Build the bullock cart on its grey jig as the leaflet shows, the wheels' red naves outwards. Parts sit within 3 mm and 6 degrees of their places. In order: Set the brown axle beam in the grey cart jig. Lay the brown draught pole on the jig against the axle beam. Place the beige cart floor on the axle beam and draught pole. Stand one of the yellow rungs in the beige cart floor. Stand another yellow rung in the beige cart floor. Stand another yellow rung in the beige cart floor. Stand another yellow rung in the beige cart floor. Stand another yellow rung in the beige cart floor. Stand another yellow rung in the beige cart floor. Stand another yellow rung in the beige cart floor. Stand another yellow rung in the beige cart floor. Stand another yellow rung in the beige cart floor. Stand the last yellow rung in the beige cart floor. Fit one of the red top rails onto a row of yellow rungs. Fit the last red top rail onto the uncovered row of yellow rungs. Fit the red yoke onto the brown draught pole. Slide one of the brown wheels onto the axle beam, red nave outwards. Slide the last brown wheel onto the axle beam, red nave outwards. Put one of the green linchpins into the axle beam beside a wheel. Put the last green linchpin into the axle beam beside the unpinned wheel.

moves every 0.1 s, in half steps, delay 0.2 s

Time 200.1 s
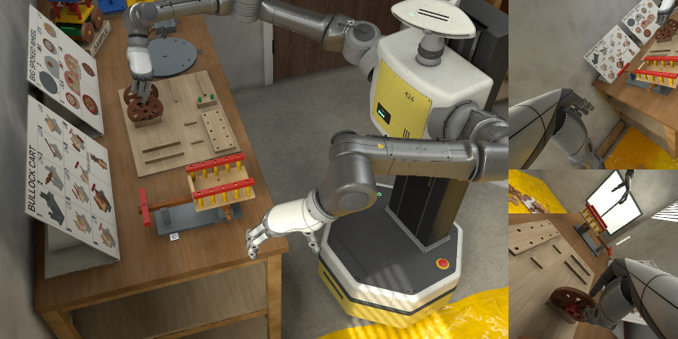C548 R403764568474596486530494405012t515531634i517571636m506547580r489544571e485722629 L506722400500600500600500495104t509510633i525388635m507387635r489387631e616684418

R503498501
hold
hold
hold
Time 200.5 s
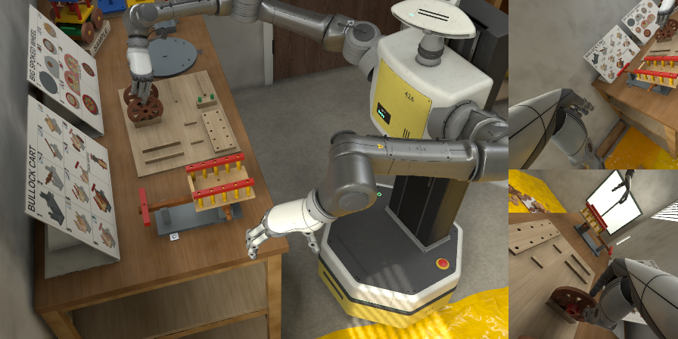C548 R402765568474596486530494405012t515531634i517571636m506547580r489544571e485722629 L506722400500600500600500495104t509510633i525388635m507387635r489387631e616684418

R504496498
hold
hold
hold
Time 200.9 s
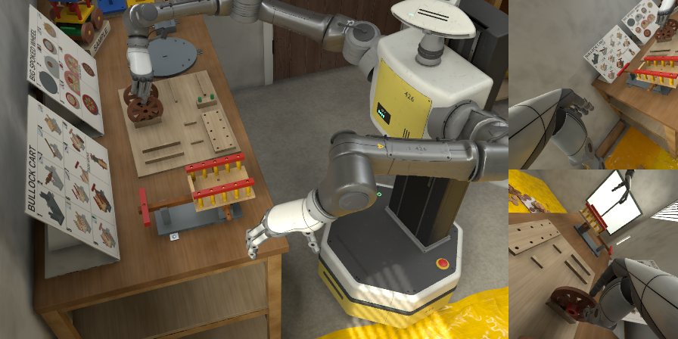C548 R402764568474596486530494405012t515531634i517571636m506547580r489544571e485722628 L506722400500600500600500495104t509510633i525388635m507387635r489387631e616684418

Rt501503500i500495499
Rt501504500i500494499
Ri500494500
Rt501503500i500496500
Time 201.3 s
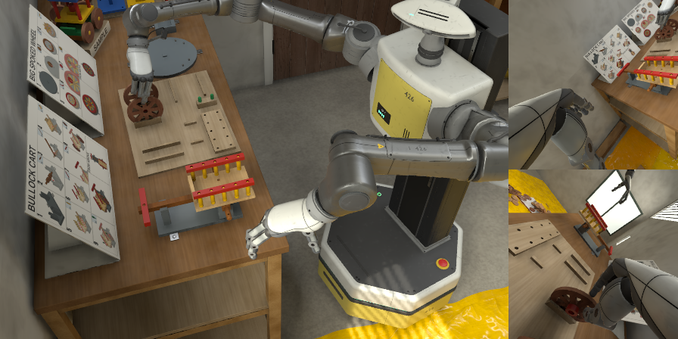C548 R402764568474596486530494405008t516533634i517568635m506547580r489544571e485722628 L506722400500600500600500495104t509510633i525388635m507387635r489387631e616684418

Rt500503500i500496500
Rt500503500i500495500
Rt500503500i500496500
Rt500503500i500495500
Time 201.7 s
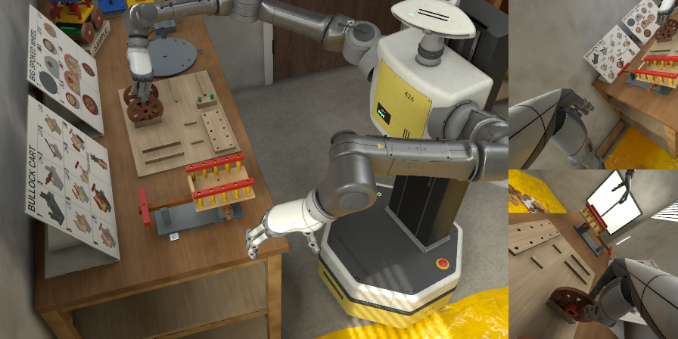C548 R402764568474596486530494405002t516537634i517562635m506547580r489544571e485722629 L506722400500600500600500495104t509510633i525388635m507387635r489387631e616684418

Rt501504500i501495500
Rt500501500i500498500
Rt501514495i503485494m501500499r500500499
Rt503529487i506472484m501500497r500500497
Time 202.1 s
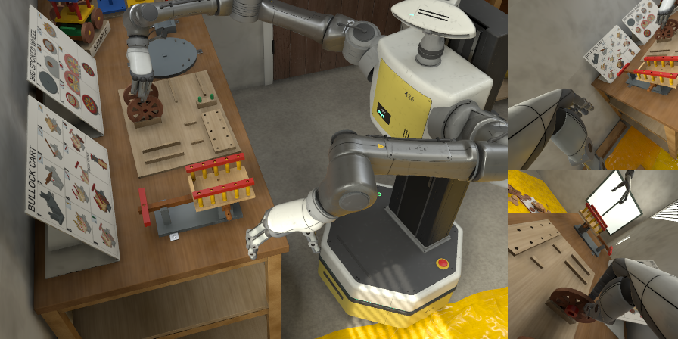C548 R403764568474596486530494405000t516538635i517560636m506547580r489544571e485722629 L506722400500600500600500495104t509510633i525388635m507387635r489387631e616684418

Rt505538480i508464477m500500496
Rt504537481r500500497
R504492498t505537481i508464478m500500497r500500497
R504480498t505537481m500500497r500500497
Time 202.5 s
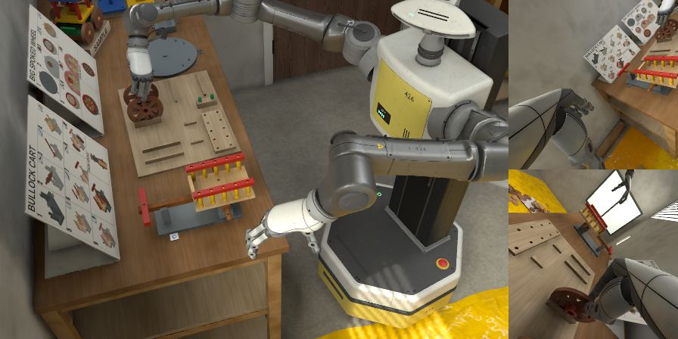C548 R402765568474596486530494405000t517540634i518558635m507547576r489544568e485722628 L506722400500600500600500495104t509510633i525388635m507387635r489387631e616684418

R502466499t505537481m500500497r500500497
R503454501t505537481m500500497r500501497
R512452492t505537481m500500497r500501497
R524458480t505537481m500500497r500501497
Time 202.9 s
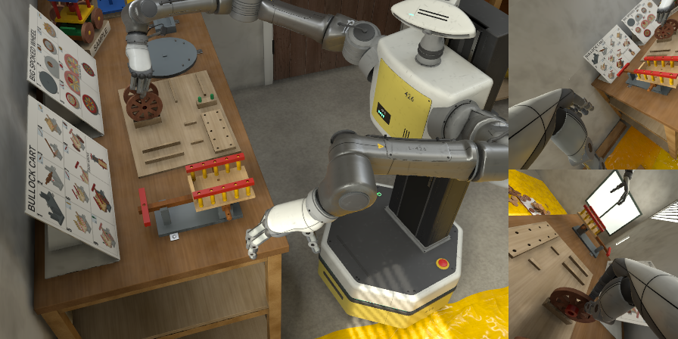C548 R403757568474596486530494405000t517541634i518558635m507547572r489544564e485720627 L506722400500600500600500495104t509510633i525388635m507387635r489387631e616684418

R543468459t505537481m500500497
R567478435t505537481m500501497r500501498e518480525
R588486417500502500500t505537481
R599490408t505537481m500501498r500501499
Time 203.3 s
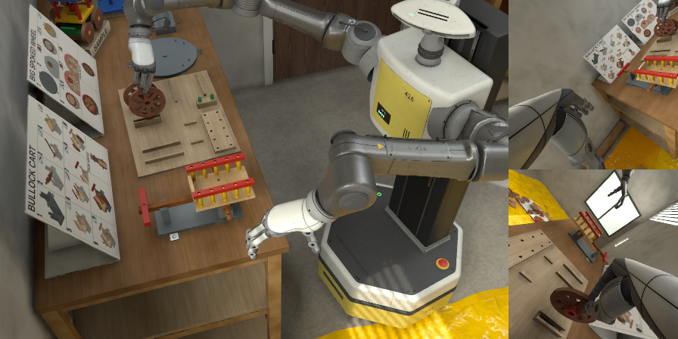C548 R411752559474596487530495405000t517541634i518558635m507547569r489545561e488716631 L506722400500600500600500495104t509510633i525388635m507387635r489387631e616684418

R601496402500502500500t505537481
R600502401t505537481e504486498
R600506401497502499500t505537481e500484489
R601508402497504499500t505537481e493488479
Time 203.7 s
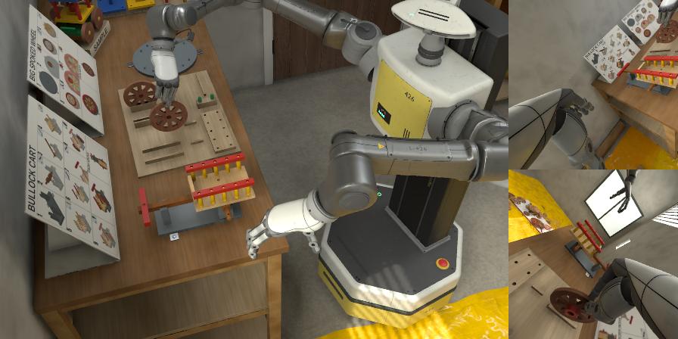C548 R431752539473596488528496404000t517541634i518558635m507548567r489546560e491712635 L506722400500600500600500495104t509510633i525388635m507387635r489387631e616684418

R600514401t505537480e488492468
R595518403498502501500t505537480e483492457
R582522413t505537481e481496454
R561524431t504536481
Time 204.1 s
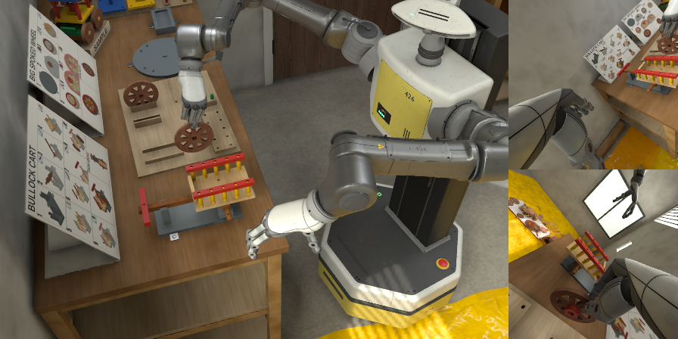C548 R451755519473596489525496403000t517541633i518558635m507548567r489546560e489709629 L506722400500600500600500495104t509510633i525388635m507387635r489387631e616684418

R540526452497500499500t504536481
R520524471t504536481
R509518485t504536481
R503512492t504536481
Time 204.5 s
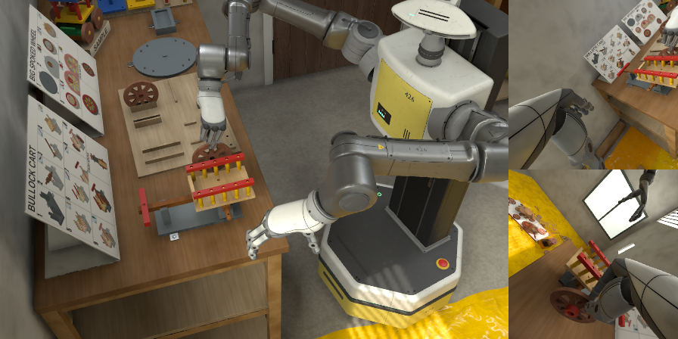C548 R460760507473596488525495403000t517541633i518558635m507548567r489546560e486710622 L506722400500600500600500495104t509510633i525388635m507387635r489387631e616684418

R503506497t504536481
Rt504536481
Rt504536481
Rt504536481
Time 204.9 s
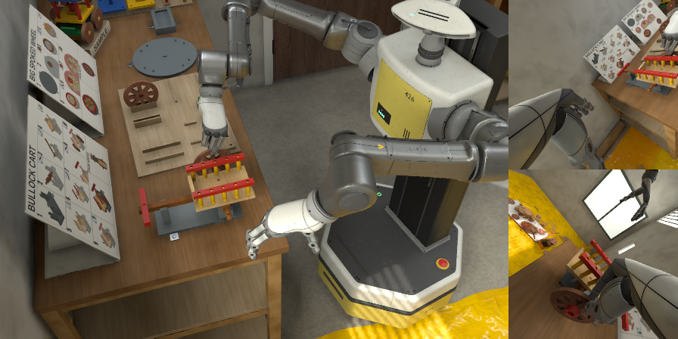C548 R460762506473596488525495403000t517541633i518558635m507548567r489546560e485711621 L506722400500600500600500495104t509510633i525388635m507387635r489387631e616684418

Rt504536481
Rt504536481
Rt504536481
R498498501500498500500t504536481
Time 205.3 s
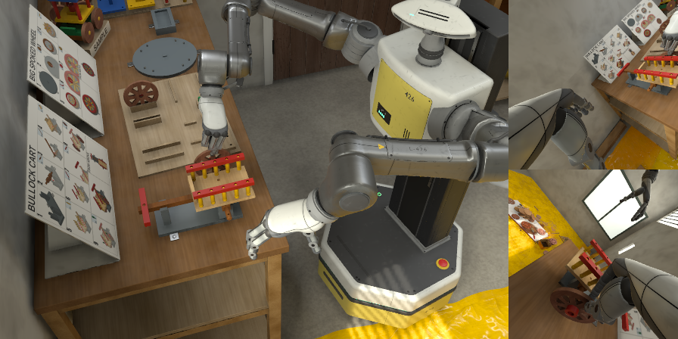C548 R460762506473596488525495403000t517541633i518558635m507548567r489546560e485711621 L506722400500600500600500495104t509510633i525388635m507387635r489387631e616684418

R497498499500496500500t504536481
R499498494t504536481
R502498490497500499500t504536481
R505498491496500500500t504536481
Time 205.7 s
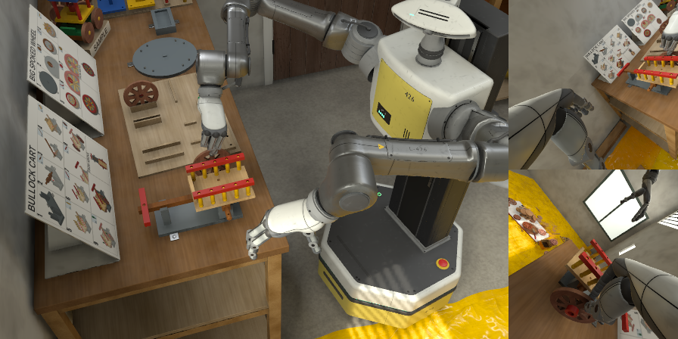C548 R460762505474596488527495404000t517541633i518558635m507548567r489546560e485711620 L506722400500600500600500495104t509510633i525388635m507387635r489387631e616684418

R504498494493500499500t504536481
R505498496493500499500t504536481
R503498497490500498500t504536481
R504498494488500497500t504536481
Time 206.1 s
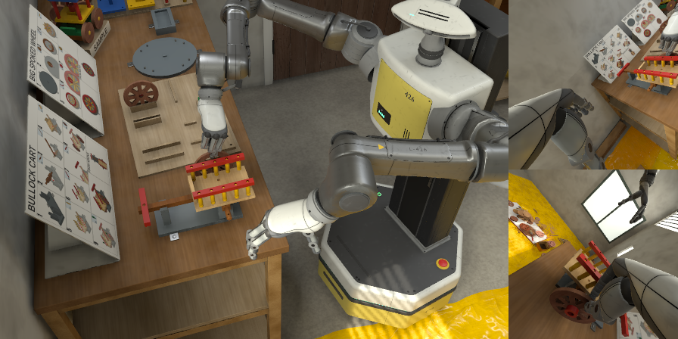C548 R460762503474595484527491404000t517541633i518558635m507548567r489546560e485713620 L506722400500600500600500495104t509510633i525388635m507387635r489387631e616684418

R504498494487500495500t504536481
R503498497490500498500t504536481
Rt504536481
R503498501t504536481
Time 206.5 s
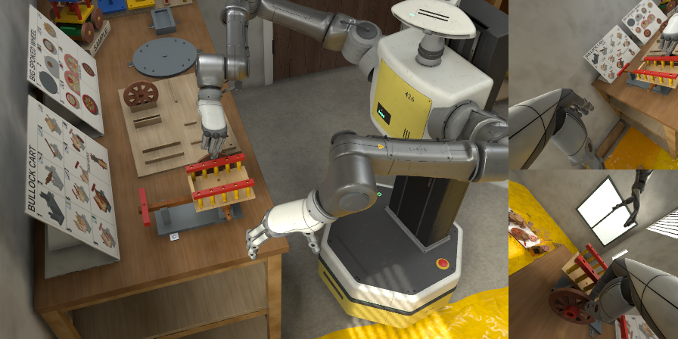C548 R460762502477594476526483405000t517541633i518558635m507548567r489546560e485715622 L506722400500600500600500495104t509510633i525388635m507387635r489387631e616684418

Rt504536481
Rt503528488i506471485
Rt501510497i502490496
Rt500499500i500501500
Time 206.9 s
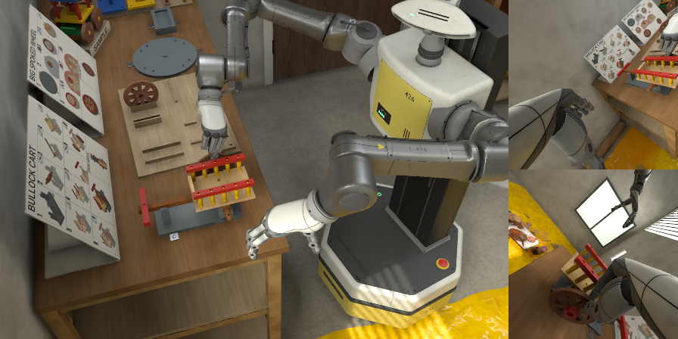C548 R461762502477594476527482405000t517541633i518558635m507548567r489546560e485715622 L506722400500600500600500495104t509510633i525388635m507387635r489387631e616684418

hold
Rt500499500
Ri500500499
Rt500498499i500502499
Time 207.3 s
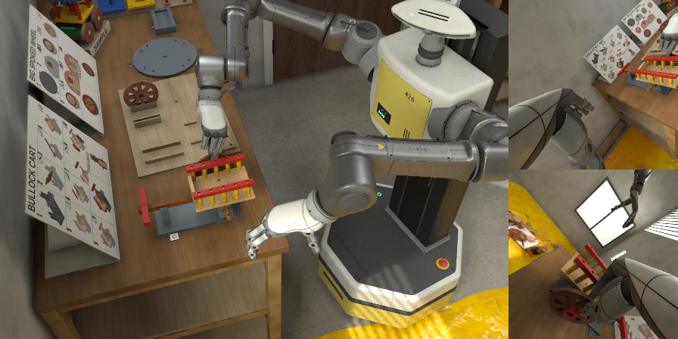C548 R461762502477594476527482405000t517539634i518560636m507548567r489546560e485715622 L506722400500600500600500495104t509510633i525388635m507387635r489387631e616684418

Rt499494500i499508500m500499503r500499503
Rt499493500i499509500m500499505r500498506
Rt499496501i499506501m500497506r500497507
R503496501i499501500m500499507r500498507
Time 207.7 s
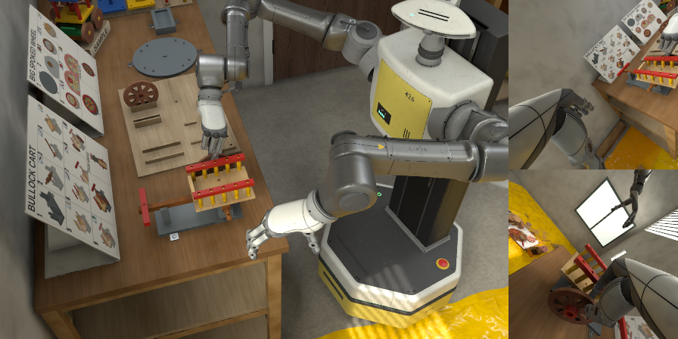C548 R461762502477594476527482405007t516534634i517567635m507547570r489545563e485715622 L506722400500600500600500495104t509510633i525388635m507387635r489387631e616684418

R504486505t500501500m500500505r500499505
R508476508t500501500m500501505
R510468509503510497500m500501504r500500502e507476501
R509466511505522491500
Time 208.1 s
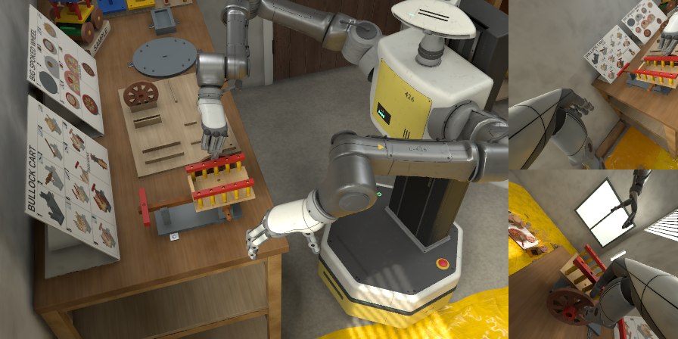C548 R461760502476594476527482405009t516533634i516568635m507546577r489543570e485714623 L506722400500600500600500495104t509510633i525388635m507387635r489387631e616684418

R507462516507534486500
R504466524507544482500
R499480531505550478500
R491500535503554477500
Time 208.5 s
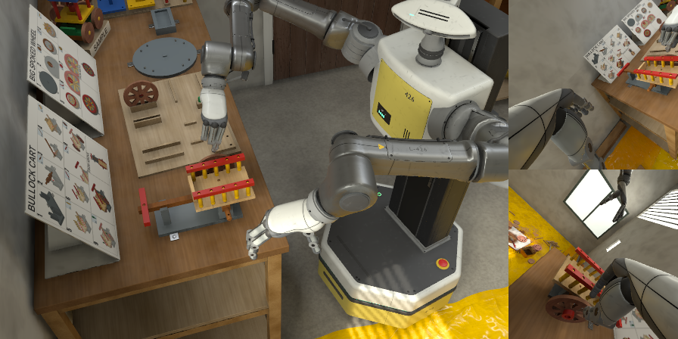C548 R463753506481597485502485401009t516533634i516568635m507547580r489543571e488707625 L506722400500600500600500495104t509510633i525388635m507387635r489387631e616684418

R489516529501554478500
R488524523501554478500
R488530518498554477500e497506499
R489532514494556476500
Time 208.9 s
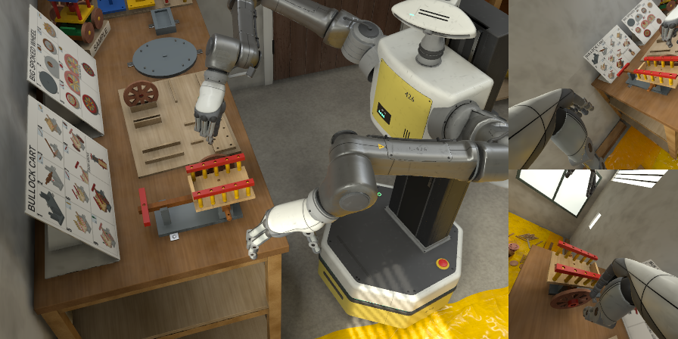C548 R461755512494599491462489408008t516533634i516568635m507547580r489543571e489707628 L506722400500600500600500495104t509510633i525388635m507387635r489387631e615684418

R490532511490556478500
R491534509488554479500
R494538505487554482500
R496540500486554482500
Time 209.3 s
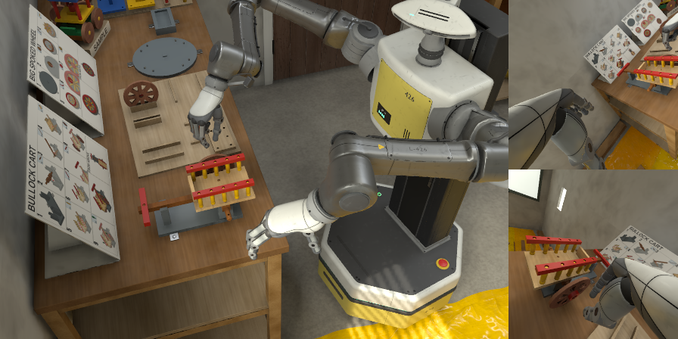C548 R459763514506599485427494432008t516533634i516568635m507547580r489543571e488711628 L506722400500600500600500495104t509510633i525388635m507387635r489387631e616684418

R499540492485550485500
R500538485485546487500e483530477
R504530481489534490500
R506520480491524495500
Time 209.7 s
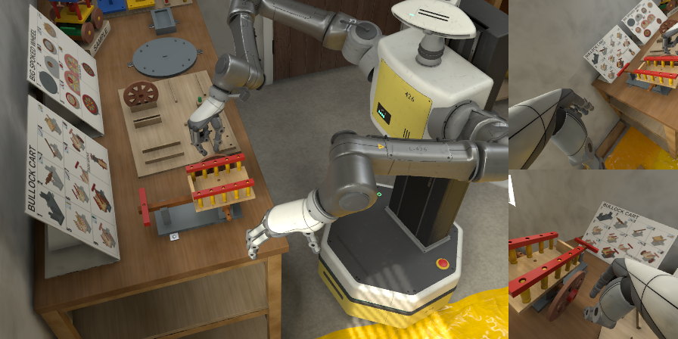C548 R458771512510595472407498463008t516533634i516568635m507547580r489543571e485717626 L506722400500600500600500495104t509510633i525388635m507387635r489387631e616684418

R507512482
R508508483
R507504486500500500500
R507500486
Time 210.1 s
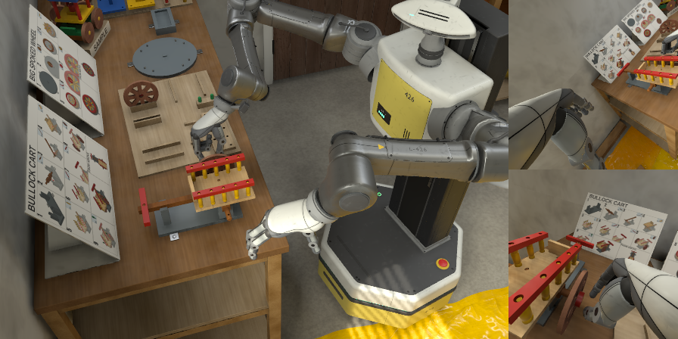C548 R459775508509594467404499473008t516533634i516568635m507547580r489543571e483720621 L506722400500600500600500495104t509510633i525388635m507387635r489387631e616684418

R506498484
R505498482
R506498484
R508498483
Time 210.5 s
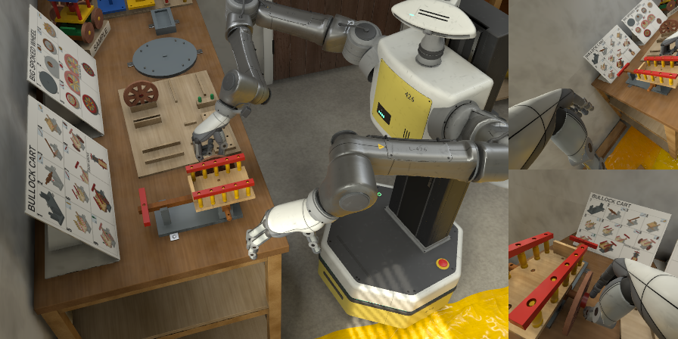C548 R460775504509594467404500473009t516533634i516568635m507547580r489543571e482721618 L506722400500600500600500495104t509510633i525388635m507387635r489387631e616684418

R506498484
R505498487
R505498491
R505498496
